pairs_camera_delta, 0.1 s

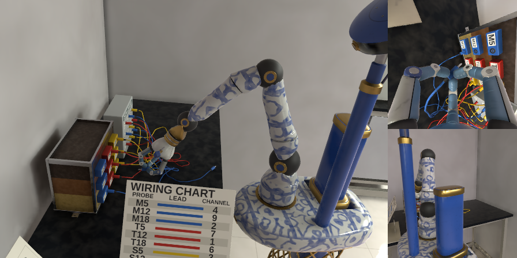R -183 152 1298, -64 71 29, -54 -68 49, 10, tips 0 -14 132, 10 5 130, -11 8 132. Base. Camera 990, 7 -86 -50

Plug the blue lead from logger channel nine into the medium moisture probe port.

position x=-54 y=+0 z=+9 rotation rx=-1.1 ry=+4.9 rz=+9.3 grip=-10 thumb thumb_x=+0 thumb_y=+3 thumb_z=-1 index index_x=+0 index_y=+0 index_z=+0 middle middle_x=+4 middle_y=-5 middle_z=-3 | base forward=+0 left=+0 turn_left=+0.0
